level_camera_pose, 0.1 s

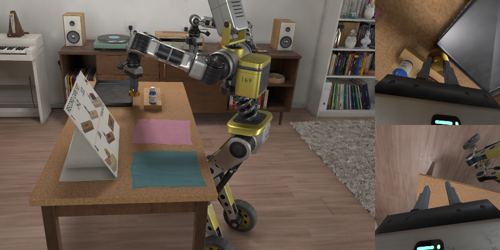R 57 506 2082, 0 100 0, 54 0 -84, 38. L -248 602 1733, 0 100 0, -59 0 80, 29. Base. Camera 691, 2 42 91, 100 -5 0
R514627770500600500554500416038 L438650683500600500441500580029 B500500500

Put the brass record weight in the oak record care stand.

L444648695500600500441500580000
